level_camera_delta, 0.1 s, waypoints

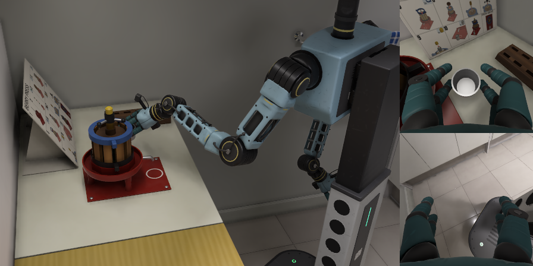R 615 1255 1581, 70 72 -1, -16 13 -98, 112, tips 19 -66 131, 19 66 131, -19 66 131, -19 -66 131. L -234 918 1535, -77 57 28, 34 -1 94, 49, tips 19 33 131, 19 -33 131, -19 -31 136, -19 30 135. Base. Camera 1857, 2 52 85, 100 -3 0

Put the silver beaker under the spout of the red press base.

R499500501500501501500i500500500r500500500 L576483441499480501499t500500500i500500500m500512498r500487498 B500500500
